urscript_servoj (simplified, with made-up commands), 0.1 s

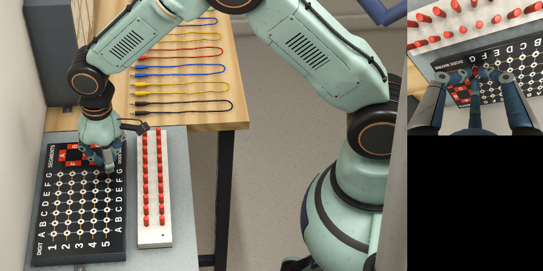R joints -8 33 97 -2 43 -58, 504 71 64, -1 0 -100, 40 92 -1, 13, tips 0 -15 146, 12 7 146, -12 7 146. Torso joints 288. Base. Camera 57 838 1036, 20 -67 -72, -96 -29 1
servoj([-0.1383, 0.5823, 1.6997, -0.0288, 0.7468, -1.0040])
rq_move(232)
set_thumb([0.000, -0.015, 0.146])
set_index([0.012, 0.007, 0.146])
set_middle([-0.012, 0.007, 0.146])
set_torso([0.288])
set_base([0.000, 0.000, 0.0000])

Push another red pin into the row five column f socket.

servoj([-0.1530, 0.5401, 1.7214, -0.0308, 0.7691, -0.9887])
rq_move(227)
set_thumb([0.000, -0.016, 0.146])
set_index([0.014, 0.008, 0.146])
set_middle([-0.014, 0.008, 0.146])
